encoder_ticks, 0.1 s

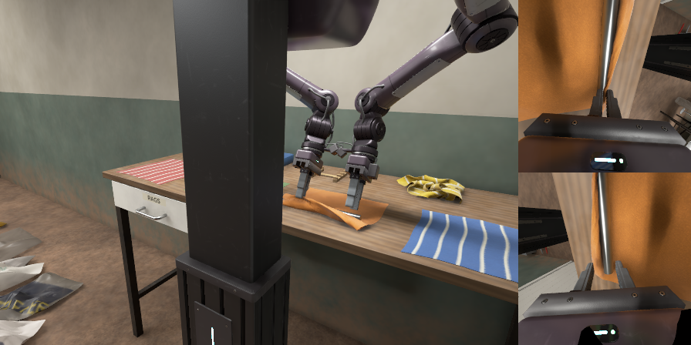R joints 67 15 -117 78 -65 9 64, 301 -74 895, -46 0 -89, 89 0 -46, 40. L joints 60 17 -106 74 -73 2 59, 302 77 889, -46 1 -89, -89 -1 46, 7. Torso joints 946. Base. Camera -460 -284 1202, 80 53 -28, 56 -83 0
2808,2217,717,2932,1304,2152,2778,40,2727,2238,837,2891,1218,2066,2715,7,946,0,0,2048

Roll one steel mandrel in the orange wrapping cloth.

2821,2238,723,2985,1315,2104,2805,43,2727,2238,837,2892,1218,2066,2715,5,946,0,0,2048
